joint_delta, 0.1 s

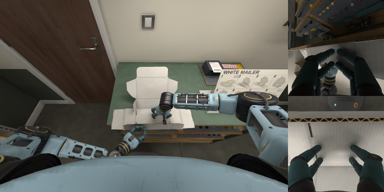R joints 60 35 -102 101 54 -67 -15, 389 -109 868, 8 0 -100, -2 100 0, 70, tips 19 -43 131, 19 42 131, -19 42 131, -19 -43 131. L joints 32 41 -115 111 -62 -56 16, 284 12 892, 70 -59 -41, 65 76 2, 4, tips 19 9 131, 19 -11 131, -19 -11 131, -19 6 130. Torso joints 852. Base. Head 0 58. Camera 118 1 1538, 53 0 -85, 0 -100 0

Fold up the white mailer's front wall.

R493497494492487510502501t500501500i500502502m500500500r500500500 L670518475605897570265501t500501500i500499501r500509504 B500500500 E500500
